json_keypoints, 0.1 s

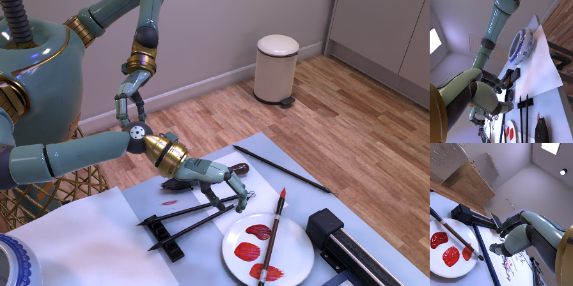R 585 -266 154, 47 -15 -87, 87 -7 48, 25, tips 12 21 105, 18 58 105, 4 57 105. L 346 -100 165, 32 -42 -85, 24 90 -36, 30, tips 12 -18 104, 18 -61 106, 4 -60 105. Camera 651 -715 693, -16 74 -66, 98 21 1
{"right": {"points": [528.6, -248.1, 258.5, 565.2, -264.1, 143.2, 604.1, -267.3, 164.6], "thumb": [12.1, 20.5, 104.6], "index": [17.6, 58.0, 105.3], "middle": [3.7, 57.3, 105.4]}, "left": {"points": [307.7, -49.3, 267.1, 351.7, -77.7, 156.3, 339.7, -122.4, 174.2], "thumb": [12.4, -18.3, 104.0], "index": [18.3, -60.8, 105.7], "middle": [3.7, -60.4, 105.1]}}

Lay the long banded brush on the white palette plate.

{"done": true}
